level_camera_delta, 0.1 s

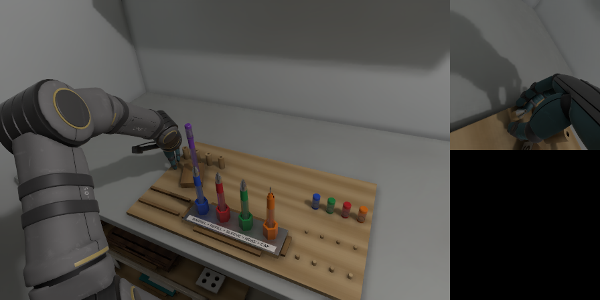R -199 528 675, 0 100 0, -4 0 100, 24, tips 12 21 104, 20 58 105, 6 58 105. Base. Camera 1354, -5 59 81, 100 9 0

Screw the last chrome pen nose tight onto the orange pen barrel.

R500501500500500500501t499500500i500501500m500500500 B500500500
